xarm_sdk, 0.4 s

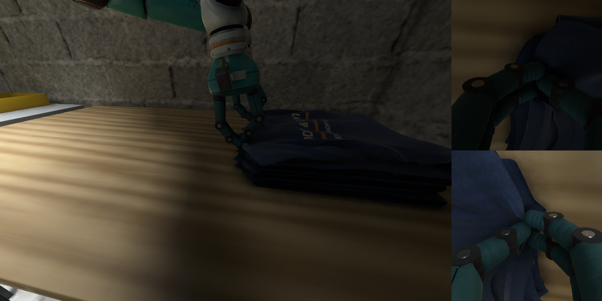R 394 245 75, 10 -15 -98, -57 80 -18, 0, tips 0 -5 145, 12 6 147, -12 7 146. L 548 345 73, 10 -16 -98, 57 -80 19, 0, tips 0 18 143, 12 8 143, -12 4 145. Base. Head 45 28. Camera 167 65 199, 62 62 -47, 71 -71 0
right.set_servo_cartesian([394.1, 244.8, 74.9, -169.6, -0.3, -144.4])
right.set_gripper_position(0)
right.move_thumb(0.0, -4.9, 144.6)
right.move_index(11.5, 5.5, 146.9)
right.move_middle(-11.5, 7.5, 146.1)
left.set_servo_cartesian([548.2, 345.3, 73.4, 169.2, 0.4, 35.2])
left.set_gripper_position(0)
left.move_thumb(0.0, 17.7, 143.3)
left.move_index(11.5, 7.7, 142.7)
left.move_middle(-11.5, 4.0, 144.5)
base.move(0.0, 0.0, 0.0)
head.move(45.0, 28.0)

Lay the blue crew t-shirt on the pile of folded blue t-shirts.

right.set_servo_cartesian([397.5, 240.0, 73.7, -169.5, -0.3, -144.5])
right.set_gripper_position(4)
right.move_thumb(0.0, 5.2, 139.5)
right.move_index(11.5, -4.6, 142.7)
right.move_middle(-11.5, 0.4, 143.0)
left.set_servo_cartesian([550.9, 342.7, 73.3, 169.2, 0.4, 35.2])
left.move_thumb(0.0, 14.4, 142.1)
left.move_index(11.5, 8.2, 142.7)
left.move_middle(-11.5, 8.9, 142.1)
base.move(0.1, -0.2, 0.0)
head.move(44.9, 28.0)
